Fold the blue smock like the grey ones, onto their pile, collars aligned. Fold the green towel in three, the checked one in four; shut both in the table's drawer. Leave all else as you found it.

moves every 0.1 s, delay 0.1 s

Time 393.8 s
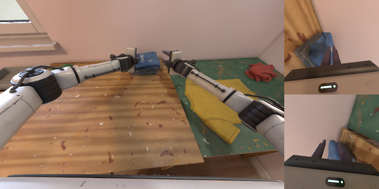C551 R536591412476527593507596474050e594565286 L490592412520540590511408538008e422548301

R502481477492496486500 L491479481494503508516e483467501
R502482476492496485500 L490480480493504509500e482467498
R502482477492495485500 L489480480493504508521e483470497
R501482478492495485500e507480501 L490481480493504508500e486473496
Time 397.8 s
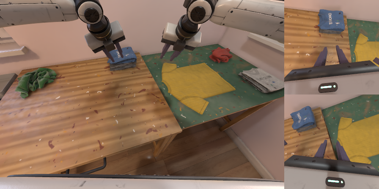C551 R529570369488585552597520488040e596520294 L467570368504585553590474535038e400510289

B476502427
L501500500500501500500 B475502423
B474502421
B473502420
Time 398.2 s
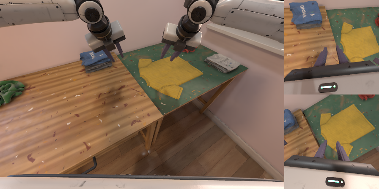C551 R529570369488585552597520488040e598520290 L467570369504585552590474535038e402510291

B473502419
B473502419
R500500500 B474502421
B475502423
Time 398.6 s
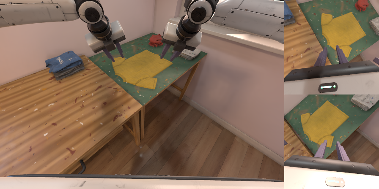C551 R529570369488585552597521488040e595520295 L467570369504585552590474535038e400510289

B476502426
B477502431
L499500500 B479501436
B481501442
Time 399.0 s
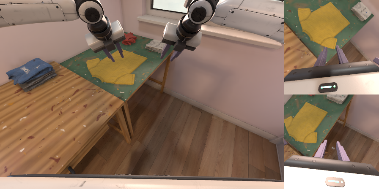C550 R529570369488585552597521488040e596520294 L467570369504585553590474535038e401510290

B483501449
R499500501 L499500500 B485500456
B488500463
B491500472
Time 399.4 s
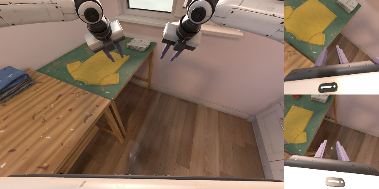C550 R529570369488585552597521488040e597520293 L467570369504585553590474535038e401510290

R499500500 B494500481
B496500489
R498500501 L498500500500499500500 B498500498
B498500507
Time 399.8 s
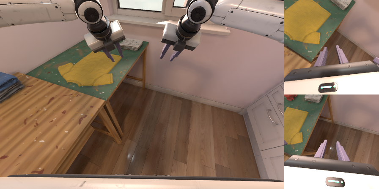C550 R529570369488585552597521488040e598520291 L467570369504585553590474535038e402510291

B496500515
R500500499 B493500523
R499500499 B490500531
L499500499 B488500539
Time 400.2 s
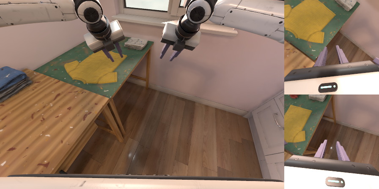C551 R528570369488585552597520488040e598520290 L466570369503585553590474536038e403510292

B486499546
B484499553
L500500500 B482499559
R499499500 B481499564
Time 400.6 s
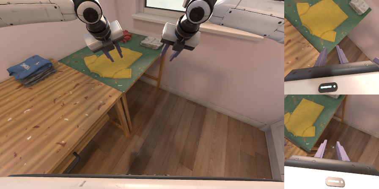C551 R528571369488585551597520488040e599520290 L466570368504585553590474536038e403510294

L499500500 B480499569
B478499573
B477498577
B476498580
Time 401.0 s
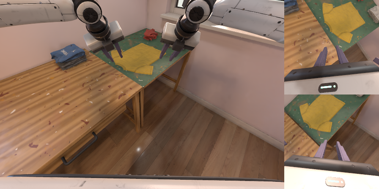C551 R528571369489585551597520488040e599520289 L466570368504585553590474535038e404510294

R500500500500499500500 L500500499 B476498581
B475498581
B475498582
B476498581
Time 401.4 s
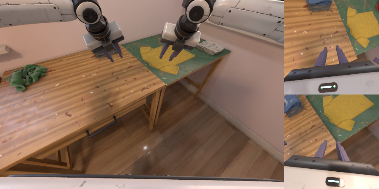C551 R528571369488585551597520489040e599520289 L466570368504585553590474535038e404510295

B476498579
R500500500 B477499577
B478499574
B479499570
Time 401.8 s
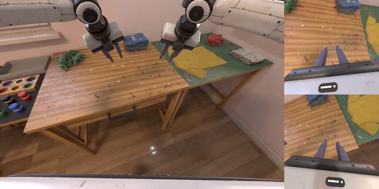C550 R528570369488585551597520489040e599520290 L466570368504585553590474535038e404510294

R501500500 B481498565
L501499500 B482499559
B484499553
B486499546
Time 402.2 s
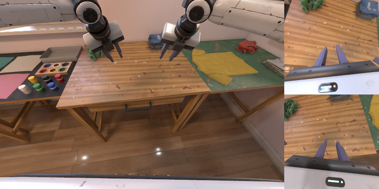C550 R528570369488585551597520489040e597520291 L466570368504585553590474535038e402510290

R501500500 L501500501 B489499539
B491500531
L501501500 B493500524
B495500516
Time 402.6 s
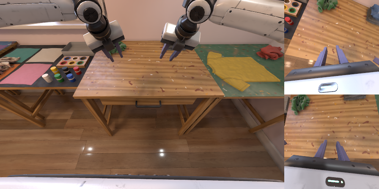C550 R528570369488585551597520489040e598520290 L466570369504585553590474535038e403510292

R502500500500501500500 L501500500 B498500508
R502501500 B503500502
B512500499
B523500499
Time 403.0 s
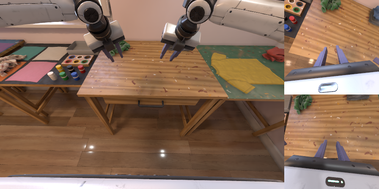C550 R529570369489585552597520488040e597520291 L467570369504585553590474535038e402510291

L500502502 B534500500
B543500500
B551500500
B558500500
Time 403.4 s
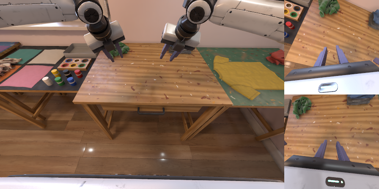C550 R529570369489585552597520488040e597520288 L467570369504585553590474535038e402510288

B563500500
B565500500
B566500500
B565500500
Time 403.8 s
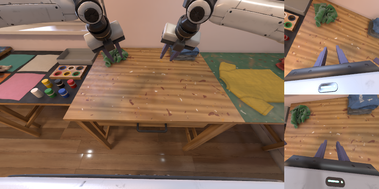C551 R529571369489585551597520488040e597520291 L467570369504585553590474536038e402510291

B563500500
B558500500
B552500500
B544500500
